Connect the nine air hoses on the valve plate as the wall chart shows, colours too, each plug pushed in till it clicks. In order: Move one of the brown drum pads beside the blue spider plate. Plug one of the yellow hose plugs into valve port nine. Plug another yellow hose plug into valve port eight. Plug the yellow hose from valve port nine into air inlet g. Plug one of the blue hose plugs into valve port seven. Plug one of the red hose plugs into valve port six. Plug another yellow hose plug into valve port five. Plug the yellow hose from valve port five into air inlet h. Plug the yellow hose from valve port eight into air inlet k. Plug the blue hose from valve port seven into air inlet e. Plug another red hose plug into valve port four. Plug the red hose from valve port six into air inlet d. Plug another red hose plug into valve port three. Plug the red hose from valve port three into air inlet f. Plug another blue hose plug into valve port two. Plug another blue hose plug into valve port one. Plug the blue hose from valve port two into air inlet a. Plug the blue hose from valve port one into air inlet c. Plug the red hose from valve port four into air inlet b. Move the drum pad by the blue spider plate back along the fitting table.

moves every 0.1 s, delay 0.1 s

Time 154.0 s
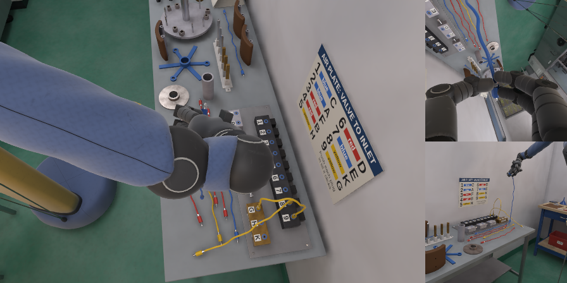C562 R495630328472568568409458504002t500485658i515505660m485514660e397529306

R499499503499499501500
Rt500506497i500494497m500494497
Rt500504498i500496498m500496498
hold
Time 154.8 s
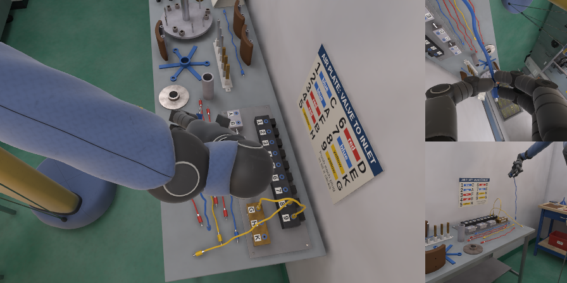C562 R494631327469568567410456503002t500485658i515505661m485514660e398529306

hold
hold
hold
hold
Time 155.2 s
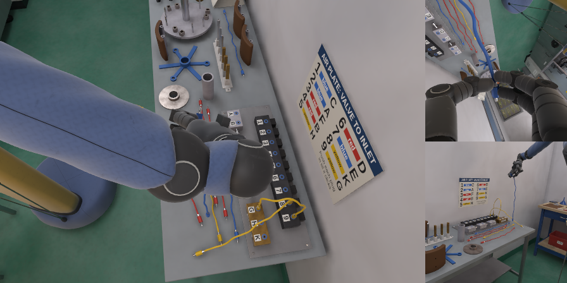C562 R494631327469568567410456503002t500485658i515505661m485514660e398529307

hold
hold
hold
hold
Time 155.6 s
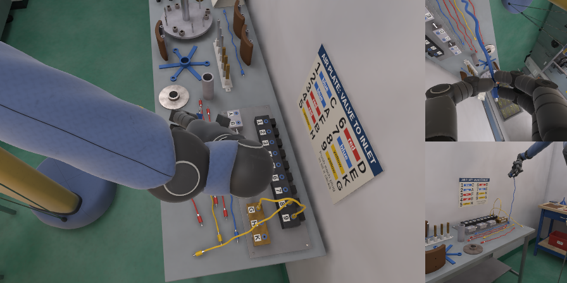C562 R494631327469568567410456503002t500485658i515505661m485514660e398529307

hold
hold
hold
hold
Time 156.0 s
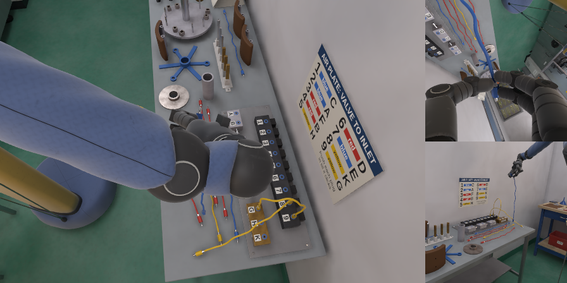C562 R494631327469568567410456503002t500485658i515505661m485514660e398529306

hold
hold
hold
hold
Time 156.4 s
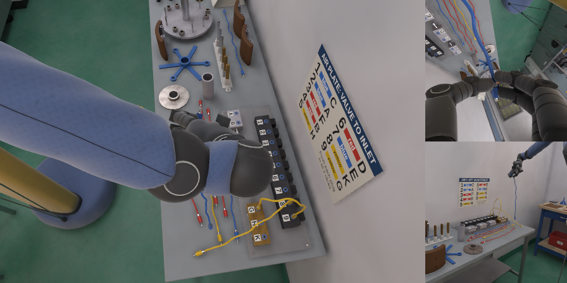C562 R494631327469568567410456503002t500485658i515505661m485514660e398529307

hold
hold
hold
hold
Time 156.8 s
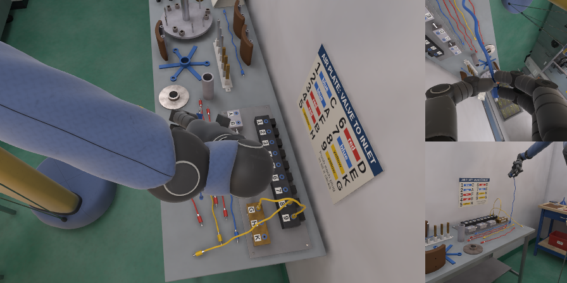C562 R494631327469568567410456503002t500485659i515505661m485514660e398529307

hold
hold
hold
hold
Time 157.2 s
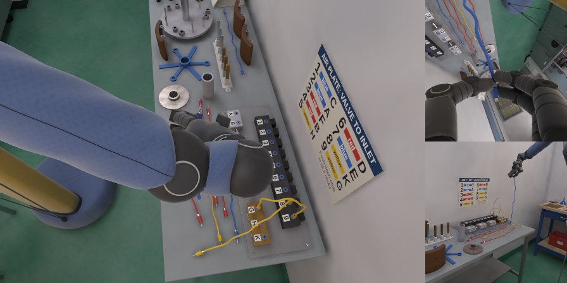C562 R494631327469568567410456503002t500485659i515505661m485514660e398529306

hold
hold
hold
hold
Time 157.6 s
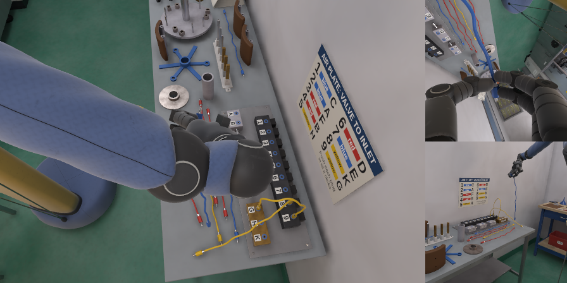C562 R494631327469568567410456503002t500485659i515505661m485514660e398529306

hold
hold
hold
hold
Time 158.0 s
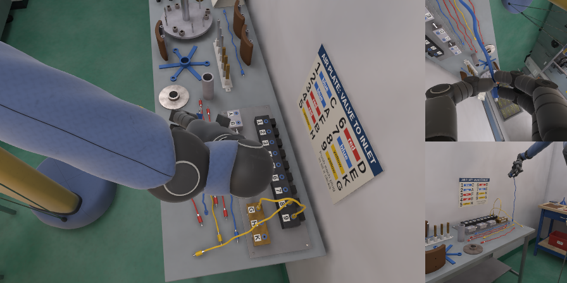C562 R494631327469568567410456503002t500485659i515505661m485514660e398529307

hold
hold
R480505490500498503500
R462512480499496506500
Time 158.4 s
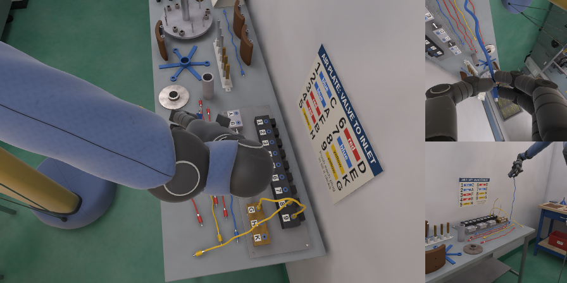C562 R494631327469568567410456503002t500485659i515505661m485514660e398529307

R458517477497497505500m500495498
R463521481493499503500t500506497i500494497
R475524490489503500500t500507496i500494496m500494497
R488526500486507496500t500508496i500493496m500493497
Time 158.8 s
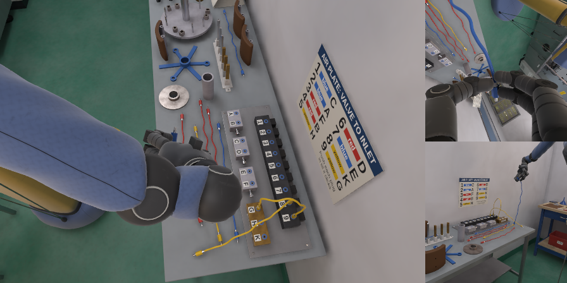C562 R478639317462568563413450502002t500485659i515505661m485514660e396524309

R498525507484509493500t500509495i500492495m500492496
R504523511483511491500t500510495e519475543
R509521514483512489500m500492496e519477544
R513520516483511488500
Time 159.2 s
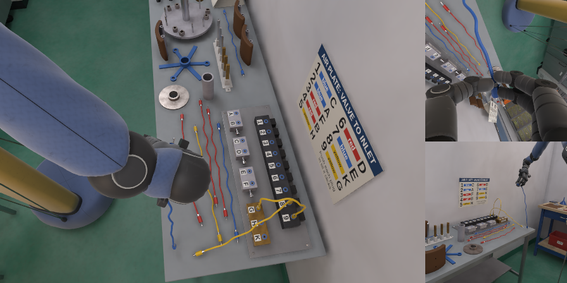C562 R477652319476583550411460524002t500485659i515505661m485513660e401511325

R516521517483509487500i500491495m500491496
R518523518483507487500
R520524520482505486500
R521526521482502485500
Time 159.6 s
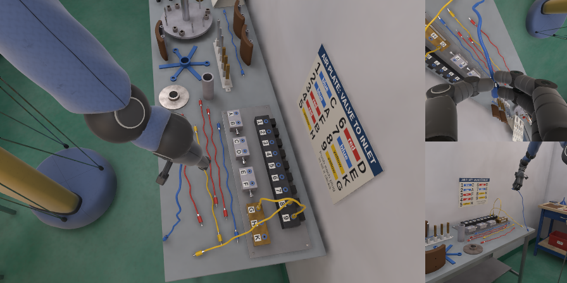C562 R484662325498595530411485543001t500485659i515505661m485513661e408502345

R522526520482499485500
R523526519482497486500
R524525519482494486500
R523525518482492487500
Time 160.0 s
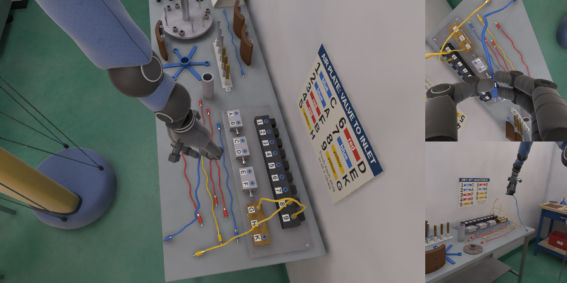C562 R495675332518598504411515543001t500485659i515505661m485513661e418501365

R523525517483491487500
R523524516484489488500
R523522515484488489500
R522522514484488489500
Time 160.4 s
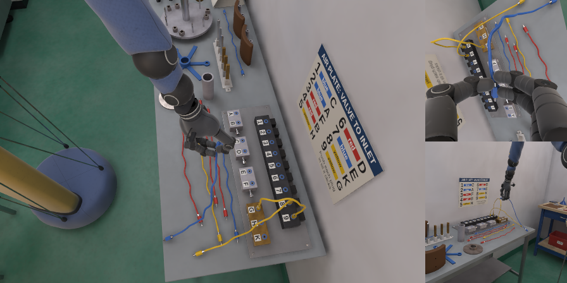C562 R507686339536592484411539523001t500485659i515505661m485513661e429509379

R522523513483488489500
R523523513483488489500
R525523512483488489500
R526523510483488490500
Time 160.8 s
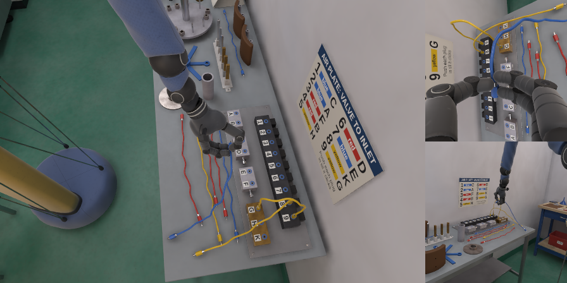C562 R517697344553579471416555495001t500485659i515505661m485513661e439522388

R526522509483488490500
R527522507483488490500
R528522505482488491500
R529522503482489492500
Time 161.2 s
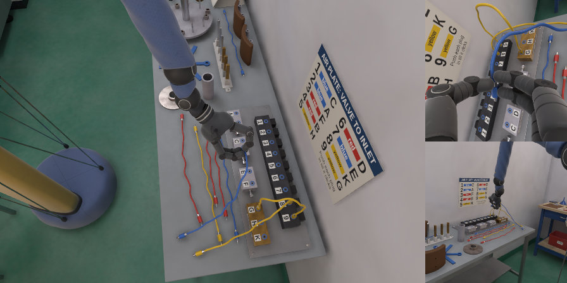C562 R530707347569563464428560466001t500485659i515505661m485513661e448541390

R529521500482490492500
R530519498481490492500
R530518494480490492500
R529518492480490493500
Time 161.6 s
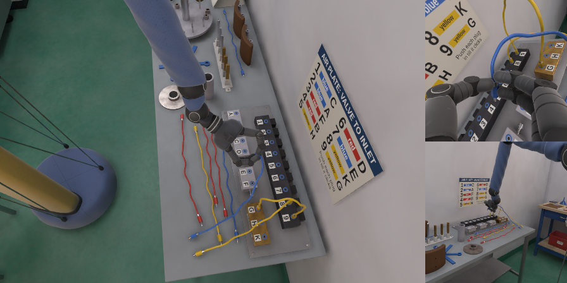C562 R543716347580544460441553440001t500485659i515505661m485513661e455563388

R528519489480490494500
R527520488481491495500
R524522485481490496500
R521524482481489497500
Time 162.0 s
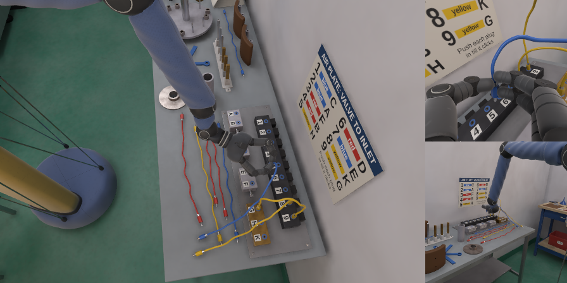C562 R556725342588526462454536419001t500485659i515505661m485513661e457585382

R518524478483489498500
R517522478486490500500
R517516482491493500500
R518510486
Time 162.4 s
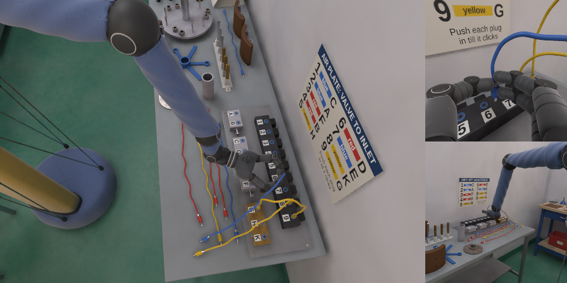C562 R565736333594515469467513406001t500485659i515505661m485513661e455605373

R513504493
R505499499500499501500
R500497501
Rt500507496i500494496m500494497
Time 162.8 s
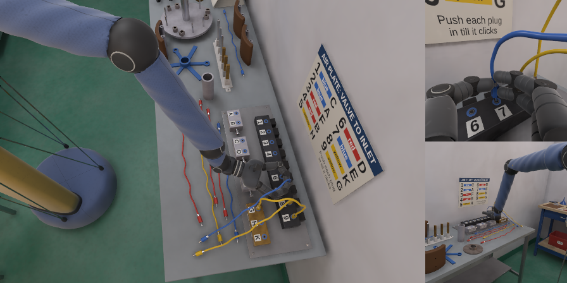C562 R571739329595514472470510405001t500485659i515504661m485513661e454611370

Rt500505497i500495497m500495497
hold
Rm500495498
R500499501
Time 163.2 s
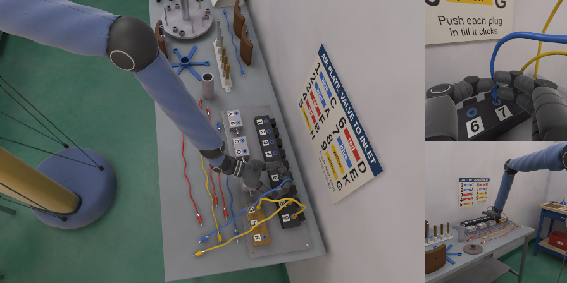C562 R571739329595515472470510405002t500485659i515505661m485513661e454611370

R500499501
hold
hold
hold
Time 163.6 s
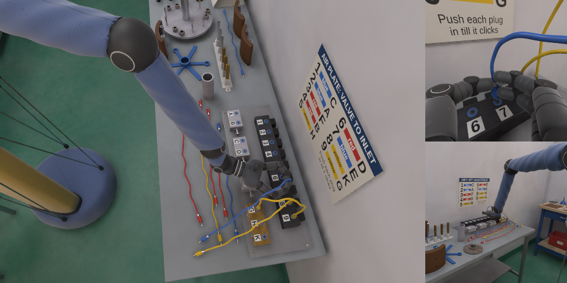C562 R571739329595515472470510405002t500485659i515505661m485513661e454611370

R499499500499500499500
R499499500497500498500
R498499499496500497500
R498499499496500497500
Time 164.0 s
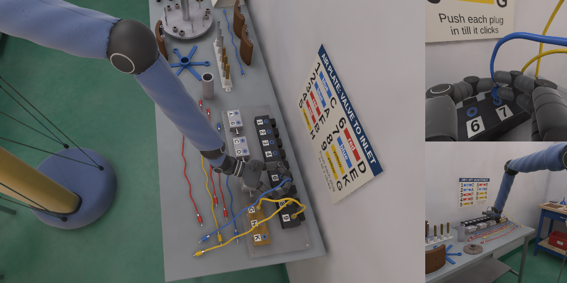C562 R571740329595513472470508405002t500485659i515505661m485513661e453613370

R498501499
R500501499
R501500499
R500500499
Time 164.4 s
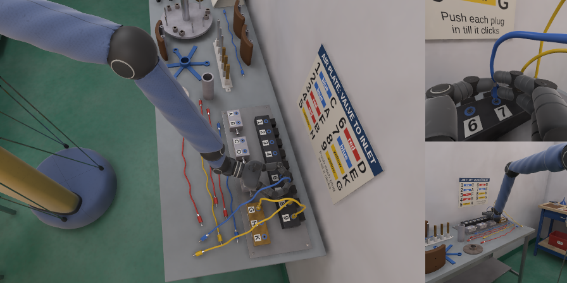C562 R571741329595510471470506405002t500485659i515505661m485513661e452616369

R499500500
R499500500
R499500500
R498500499
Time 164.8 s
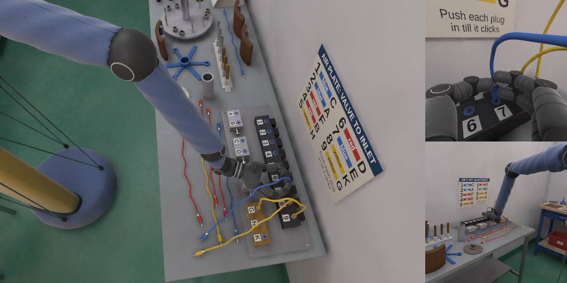C562 R572741329595510471471506405002t500484659i515505661m485513661e452617368

R498501499t500506497m500495497
R499501500
hold
hold
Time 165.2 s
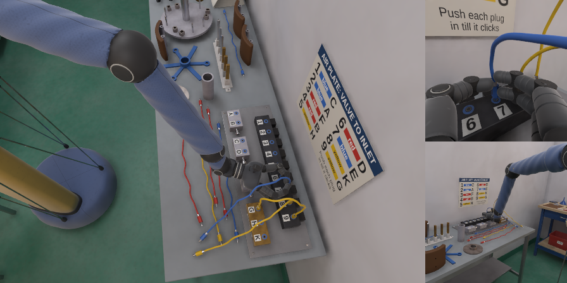C562 R572742329595510471471506405002t500484659i515505661m485513661e452618368

Rt500507497
Rt500507496i500494497m500494497
Rt500508496
Ri500493496
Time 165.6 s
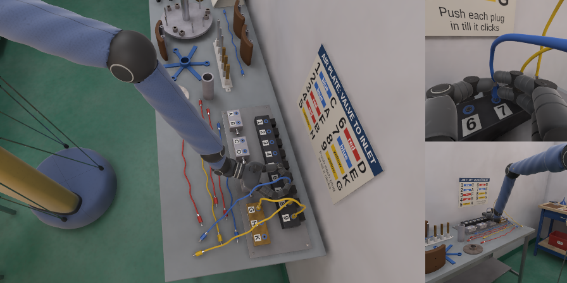C562 R572742329595510471471506405002t500485659i515505661m485513661e452618368

Rt500509495m500493496
hold
R499501500i500492495m500492496
R498504500t500510495
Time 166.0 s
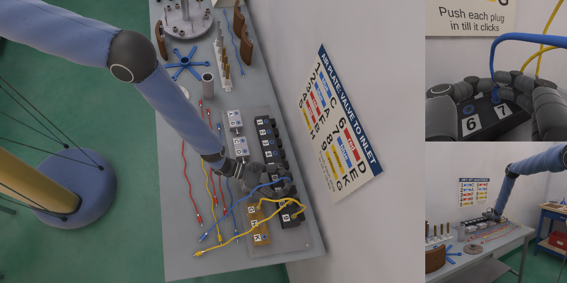C562 R572742329595510471471506405002t500485659i515505661m485513661e452618368

R497506499500500501500t500510494i500491495m500491495
R497508499500500502500t500511494
R497508499500500503500
R496510499500500503500
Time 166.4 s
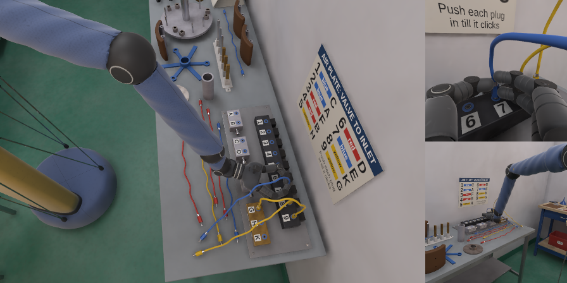C562 R572744329595510471471505405001t500485659i515504661m485513661e452620368

Rt500512493i500490494m500490494
R496509499
hold
Rt500513492i500489493m500488493
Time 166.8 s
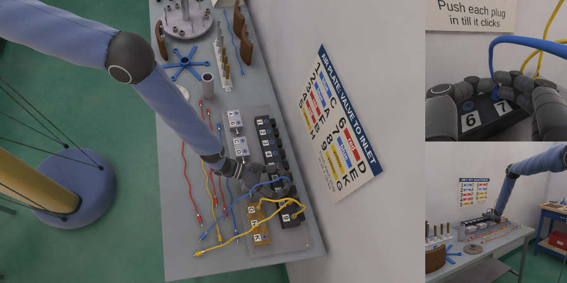C562 R572744329595512472471505404001t500485659i515504661m485513661e452620368

hold
R497505498502500501500
R498502498504500502500t500514492i500488493m500487493
R498502498504500503500t500515491i500488492
R498503498503501504500
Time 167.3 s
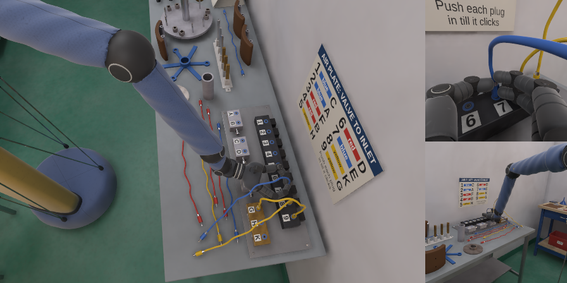C562 R572744328595515472471508405001t500485659i515504661m485513661e452617368

R497506499502501503500t500516490i500487492m500486492
R495510499501500502500
R495510499500500502500
Rt500517489i500486491m500484491
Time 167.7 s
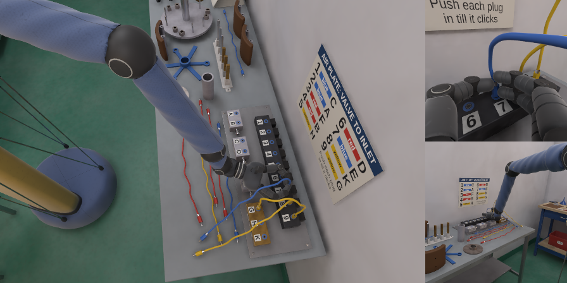C562 R572745328594519472470509405001t500486659i515504661m485514662e452616368

hold
hold
Rt500518488i500485490m500483490
R496506499499500500500
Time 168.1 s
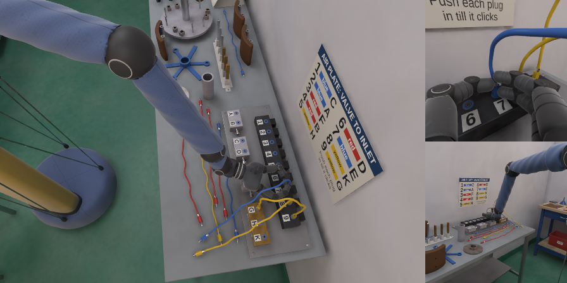C562 R572745328594519472470509405001t500486659i515504660m485513662e452616368

R498502500496500495500
R500499501494500492500
R500498501496500494500
R500498501
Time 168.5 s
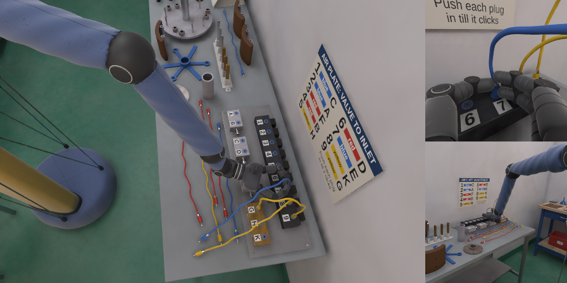C562 R572745328595512472471506405000t500486659i515504660m485513661e451620367

R500500501t500512492i500493494m500490494
R499501501500500499500t500500498i500507498m500500497
Rt500493500i500516499m500507499
R499501500t500491502i500516500m500508500
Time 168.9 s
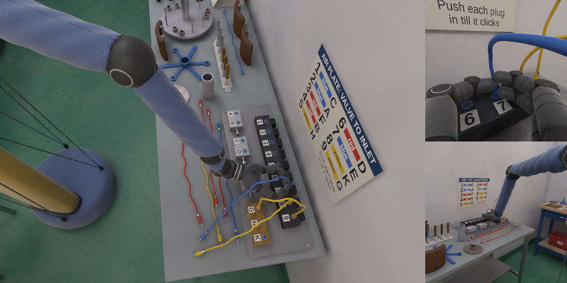C562 R572745328595510472471506404002t500486658i515506660m485514660e451622367

Rt500491502i500513501m500507501
R497499499t500497500i500505501m500506501
R492499500i500501500m500506501
R485498502t500501499i500498500
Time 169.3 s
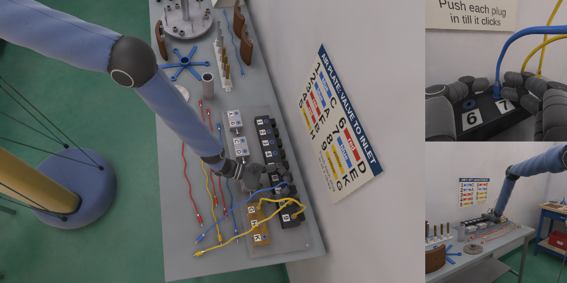C562 R572745329595510471471505404022t500477659i515522660m485519659e451622367

R476496505501500503500
R470492507502500506500
R466485509503500510500m500499500
R466482509504501512500m500497500
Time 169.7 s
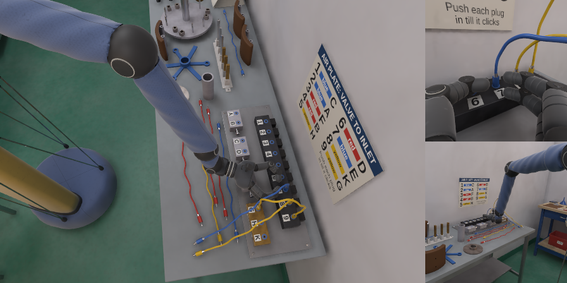C562 R563745331595515472471505404022t500478658i515521660m485524660e453613370

R479486506502501508500
hold
hold
hold
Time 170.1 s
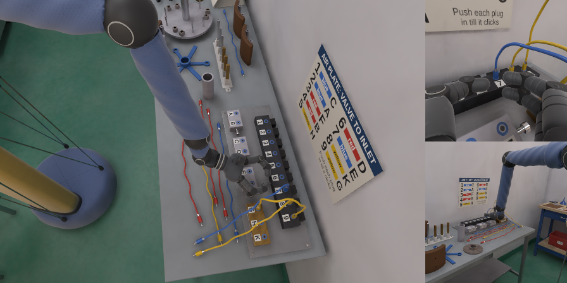C562 R554740334593526473470505405021t500478658i515520660m485521660e456599375

R498498499
hold
R496487500502502501500
R494474501504505502500
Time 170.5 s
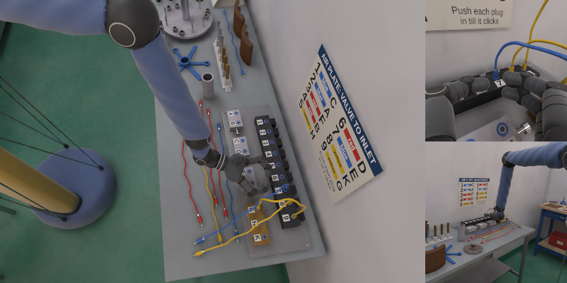C562 R554740334592527472470506405021t500478658i515520660m485521660e456596377

R492464506505507502500
R488461510506509503500
R481464516508512503500
R475471523509513504500
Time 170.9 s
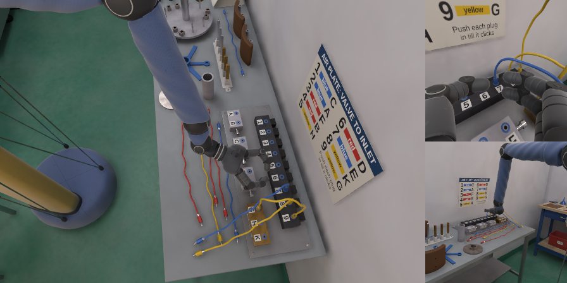C562 R549726337588533465459512409021t500478658i515520660m485521660e457578385

R470478530510513504500
R468483534510513504500
R466489536510513504500
R466491537511512505500
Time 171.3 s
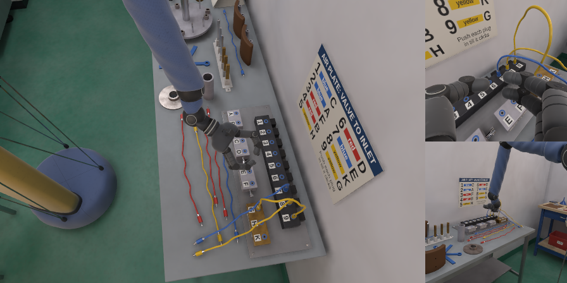C562 R538718348579543457445521420020t500478658i515520660m485521660e455566387

R465493538511511505500
R464493538511511505500
R464495538511511505500
R465496538511510505500
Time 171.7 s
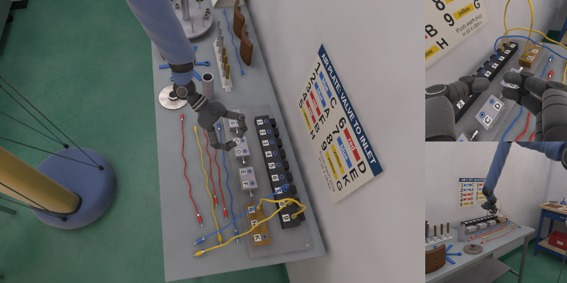C562 R523716365568556453431530434020t500478658i515520660m485521660e453556387

R463498539511509506500
R463498538511508507500
R464498538511508507500
R465498538512508507500
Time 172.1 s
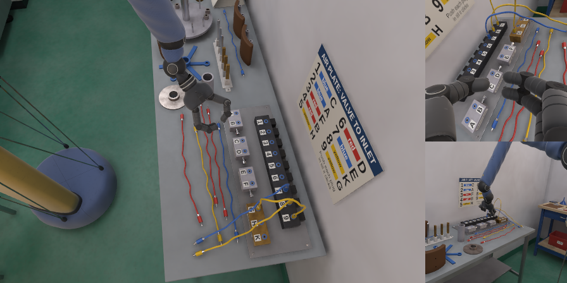C562 R507715382557569455421533449020t500478658i515520660m485521660e451550385

R465499537512507508500
R464500538512506508500
R464502537512506509500
R464503538513506510500
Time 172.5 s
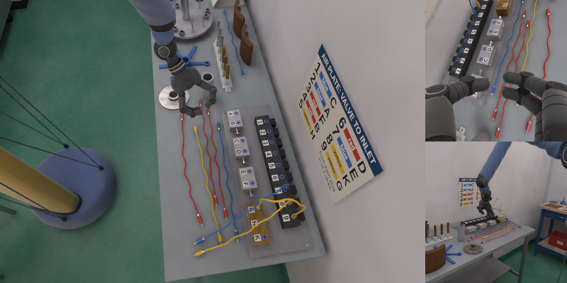C562 R492716399545581463413532464020t500478658i515520660m485521660e449546383

R465505538513506511500
R466507536513506511500
R466511535513505512500
R468515533513505513500
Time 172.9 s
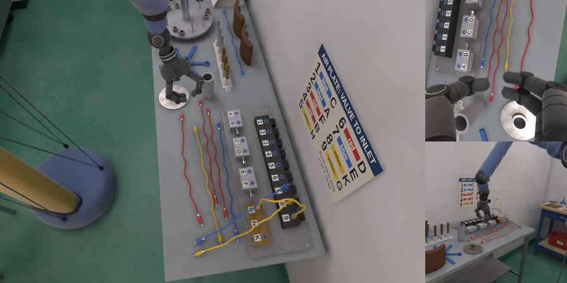C562 R477719415530592476406525477020t500478658i515520660m485521660e448545379

R475523527513505513500
R483533518512505512500
R490541509511504511500
R496543503509503509500
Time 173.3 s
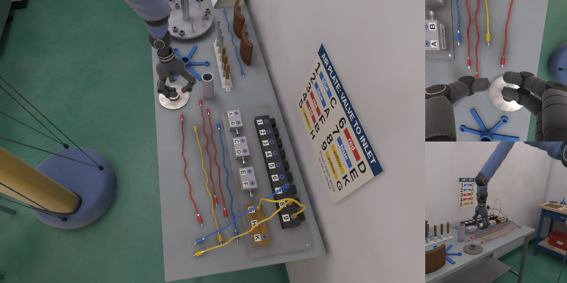C562 R466730427512599491401510488020t500478658i515520660m485521660e450552376

R499541500507502507500
R499537499505501505500
R499526499503501502500
hold
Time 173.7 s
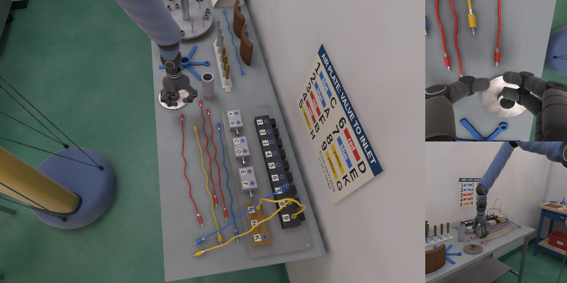C562 R465750428500600500400500492020t500478658i515520660m485521660e454567376

R498499499501500500500
R498498499
hold
R500503492
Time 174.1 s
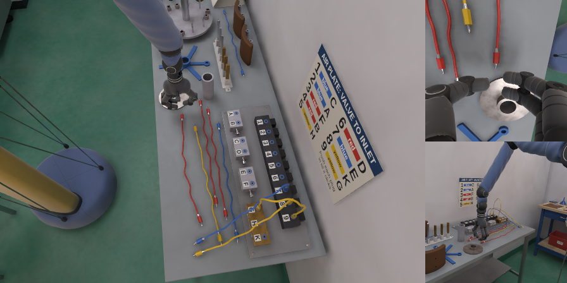C562 R465751428500600502400500492020t500478658i515520660m485521660e454567376

R501508481
R501511474
R501512472
R501511477
